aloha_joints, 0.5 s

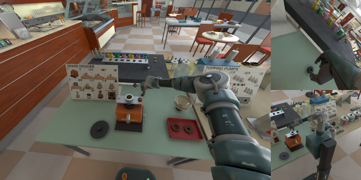R joints 90 16 -124 69 66 -33 61, 684 -5 46, -1 0 -100, 96 27 -1, 21, tips 15 21 124, 15 72 125, 7 43 74, -10 40 66, -21 39 60. Torso joints 694. Base. Head 6 46. Camera 136 6 636, 69 7 -72, 10 -99 0
[1.576, 0.282, -2.156, 1.212, 1.158, -0.577, 1.060, 0.22, 0.015, 0.021, 0.124, 0.015, 0.072, 0.125, 0.007, 0.043, 0.074, -0.010, 0.040, 0.066, -0.021, 0.039, 0.060, 0.694, 0.000, 0.000, 0.000, 0.100, 0.801]

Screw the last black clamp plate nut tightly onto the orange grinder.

[1.567, 0.283, -2.156, 1.211, 1.129, -0.571, 1.082, 0.22, 0.015, 0.021, 0.124, 0.015, 0.071, 0.125, 0.007, 0.044, 0.073, -0.010, 0.040, 0.066, -0.021, 0.039, 0.060, 0.694, 0.000, 0.000, 0.000, 0.100, 0.801]
